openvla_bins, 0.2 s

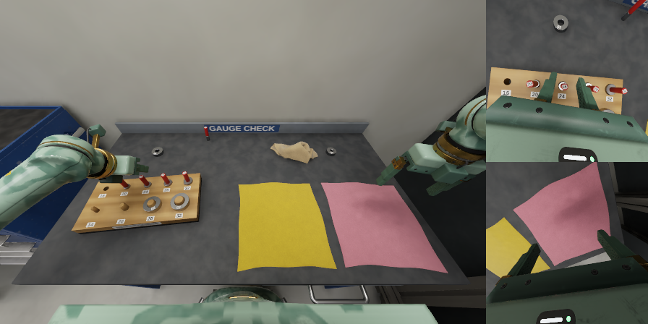R 431 61 427, 1 65 76, 97 19 -17, 110. L -336 22 515, 1 13 99, 100 0 -1, 38. Base. Head 0 50. Camera 1346, 0 -64 -77

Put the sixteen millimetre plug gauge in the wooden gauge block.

128 128 128 128 128 128 255 138 115 137 130 129 129 96 128 128 128 128 128
